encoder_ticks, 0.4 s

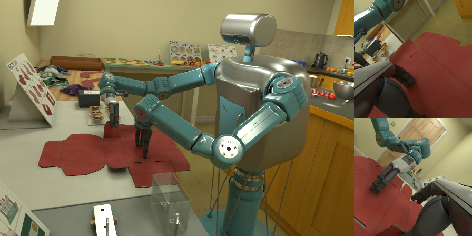R joints 75 22 -39 55 102 -80 -70, 632 -105 69, 2 40 -91, 5 91 40, 88, tips 15 -6 124, 21 96 127, 4 98 125. L joints 65 13 -42 82 71 -88 -45, 541 22 16, 1 -1 -100, 5 100 0, 81, tips 15 2 125, 21 -95 125, 4 -92 124. Torso joints 189. Base. Camera 784 922 458, -36 -88 -31, -93 35 10
2903,2295,1600,2669,3212,1138,1248,88,15,-6,124,21,96,127,4,98,125,2790,2193,1575,2986,2851,1045,1532,81,15,2,125,21,-95,125,4,-92,124,189,0,0,2048

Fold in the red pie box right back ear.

2907,2219,1556,2631,3198,1210,1246,85,15,-3,125,22,101,125,4,98,125,2786,2192,1569,2973,2847,1047,1525,89,15,4,124,21,-95,125,4,-104,126,189,0,0,2048
